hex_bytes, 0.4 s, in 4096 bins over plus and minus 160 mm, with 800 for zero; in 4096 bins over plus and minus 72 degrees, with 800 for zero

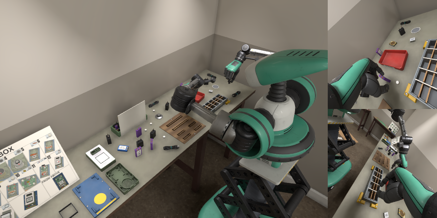R 440 791 1294, -9 99 -7, -77 -11 -63, 3, tips 15 34 124, 16 60 125, 6 43 74, -10 40 66, -22 39 60. L 183 861 1224, 0 100 5, 22 5 -97, 17, tips 15 -24 125, 15 -69 125, 6 -43 74, -10 -40 66, -21 -39 59. Base. Camera 964, 0 62 78, 100 0 0

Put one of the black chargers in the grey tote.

800800800800800800F7980080080080080080080080080080080080080080080041C6EE80F7E87D3408D2A800800800800800800800800800800800800800800800800800800
